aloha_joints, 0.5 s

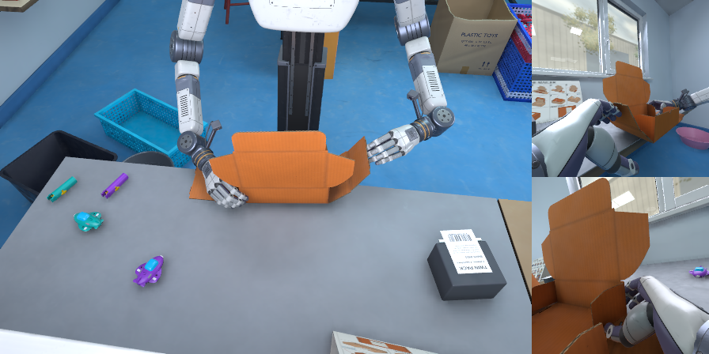R joints -13 25 -19 83 136 -32 -75, 410 -113 784, 17 84 -51, 92 5 39, 48, tips 21 17 124, 21 82 125, 4 78 125, -12 75 121, -27 77 109. L joints -39 17 17 98 120 -68 -79, 256 221 844, 16 -81 -57, -76 27 -59, 84, tips 15 3 124, 21 -96 125, 4 -96 125, -12 -97 121, -28 -97 106. Torso joints 798. Base. Camera 1093 57 1608, -67 -11 -74, -14 99 -1
[-0.672, 0.304, 0.297, 1.714, 2.091, -1.194, -1.375, 0.87, 0.015, 0.003, 0.124, 0.021, -0.096, 0.125, 0.004, -0.096, 0.125, -0.012, -0.097, 0.121, -0.028, -0.097, 0.106, -0.230, 0.431, -0.336, 1.453, 2.380, -0.567, -1.301, 0.50, 0.021, 0.017, 0.124, 0.021, 0.082, 0.125, 0.004, 0.078, 0.125, -0.012, 0.075, 0.121, -0.027, 0.077, 0.109, 0.798, 0.000, 0.000, 0.000]

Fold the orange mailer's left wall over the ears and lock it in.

[-0.440, 0.400, 0.169, 1.649, 2.043, -1.398, -1.623, 0.88, 0.015, 0.003, 0.124, 0.022, -0.097, 0.125, 0.004, -0.096, 0.125, -0.012, -0.097, 0.121, -0.028, -0.097, 0.106, -0.228, 0.426, -0.334, 1.447, 2.378, -0.571, -1.311, 0.51, 0.015, 0.015, 0.124, 0.021, 0.080, 0.125, 0.004, 0.079, 0.125, -0.012, 0.075, 0.121, -0.027, 0.078, 0.109, 0.798, 0.000, 0.000, 0.000]
